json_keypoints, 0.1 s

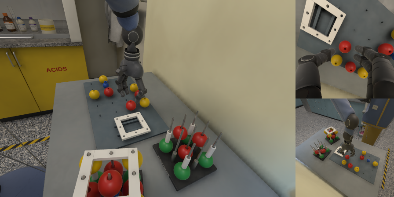R 775 -55 98, 0 0 -100, -52 85 0, 57, tips 0 -41 177, 15 39 178, -15 39 178. Base. Camera 628 -567 471, 34 74 -59, 93 -35 9
{"arm": {"points": [774.6, -54.9, 218.4, 794.7, -87.7, 98.4, 754.5, -22.2, 98.4], "thumb": [0.0, -40.5, 176.9], "index": [15.2, 39.0, 178.2], "middle": [-15.2, 38.8, 178.3]}, "base": [0.0, 0.0, 0.000]}

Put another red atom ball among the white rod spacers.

{"arm": {"points": [774.6, -54.6, 214.2, 795.3, -87.8, 94.4, 754.8, -21.9, 94.1], "thumb": [0.0, -40.8, 176.9], "index": [15.2, 39.2, 178.1], "middle": [-15.2, 39.7, 178.3]}}
